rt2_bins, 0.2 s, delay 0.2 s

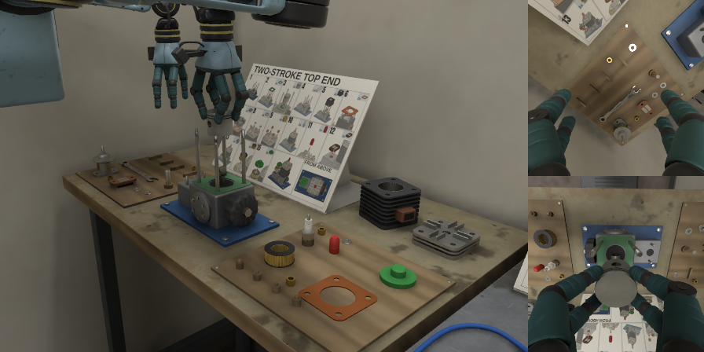R 441 45 217, 1 1 -100, -2 100 1, 28, tips 19 -22 130, 19 23 130, -19 23 130, -19 -23 130. L 511 345 195, 0 0 -100, -70 -71 0, 103, tips 19 60 131, 19 -60 131, -19 -60 131, -19 60 131. Base. Camera -68 -682 412, 61 71 -34, 76 -65 0

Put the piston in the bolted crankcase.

0 128 128 116 128 128 128 225 128 128 128 128 128 128 128 128 128 128 128 128 128 128 128 128 128 128 20 128 128 128 128 128 128 128 128 128 128 128 128 128 128 128
